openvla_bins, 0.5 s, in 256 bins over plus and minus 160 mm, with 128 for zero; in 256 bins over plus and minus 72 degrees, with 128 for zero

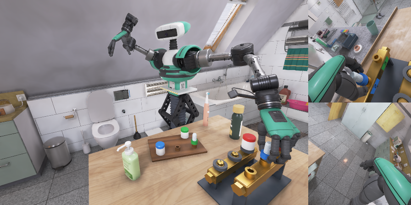R -212 -310 898, 7 94 34, -88 21 -41, 96, tips 15 -12 123, 21 106 124, 4 106 125, -13 107 122, -28 104 102. L 348 157 436, 6 94 33, 9 -34 94, 35, tips 15 -21 125, 24 -71 125, 6 -72 126, -9 -40 65, -21 -38 58. Base. Camera 1393, -7 -94 -34

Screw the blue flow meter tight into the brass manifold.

128 128 128 128 128 128 255 128 128 128 128 128 128 128 128 128 128 128 128 128 128 128 129 128 128 123 40 97 94 128 128 128 128 128 128 128 128 128 128 128 128 127 127 129 128 128 128
